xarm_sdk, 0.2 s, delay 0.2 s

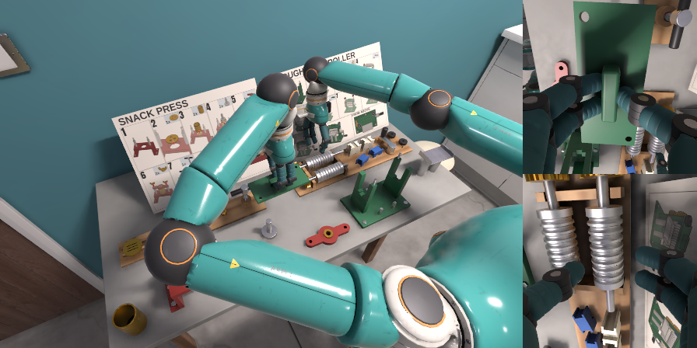R 599 37 94, -20 1 -98, 98 0 -20, 43, tips 0 -31 146, 12 29 147, -12 29 147. L 446 250 205, 2 -2 -100, 100 0 2, 8, tips 0 13 145, 12 -12 147, -12 -12 147. Base. Camera 54 446 726, 61 -24 -75, -41 -91 -5
right.set_servo_cartesian([599.4, 36.7, 94.3, -168.2, -0.4, 89.7])
right.set_gripper_position(289)
right.move_thumb(0.0, -30.6, 145.6)
right.move_index(11.5, 29.4, 146.7)
right.move_middle(-11.5, 29.4, 146.7)
left.set_servo_cartesian([445.8, 249.5, 205.5, 178.9, 1.2, 90.0])
left.set_gripper_position(52)
left.move_thumb(0.0, 12.8, 144.8)
left.move_index(11.5, -12.1, 146.5)
left.move_middle(-11.5, -11.8, 146.5)
base.move(0.0, 0.0, 0.0)

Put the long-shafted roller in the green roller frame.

right.set_servo_cartesian([593.2, 34.2, 73.8, -168.1, -0.5, 90.2])
right.set_gripper_position(290)
right.move_thumb(0.0, -31.1, 145.6)
right.move_index(11.5, 29.3, 147.0)
right.move_middle(-11.5, 29.3, 147.0)
left.set_servo_cartesian([445.8, 249.5, 206.0, 178.9, 1.2, 90.0])
left.set_gripper_position(0)
left.move_thumb(0.0, -11.2, 131.4)
left.move_index(11.5, 8.0, 136.8)
left.move_middle(-11.5, 9.1, 135.6)
base.move(0.0, 0.1, 0.0)
